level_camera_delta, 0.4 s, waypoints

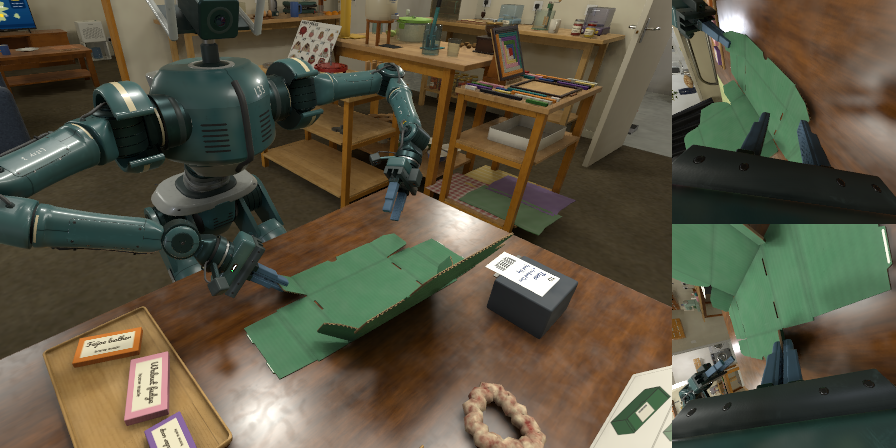R -99 525 594, 77 61 16, -54 77 -35, 2. L 145 489 817, -30 62 -73, 49 75 44, 40. Base. Camera 1314, 1 54 84, 100 -2 0

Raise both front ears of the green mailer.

R505499490525501526498 L513491477528500521500 B500500500
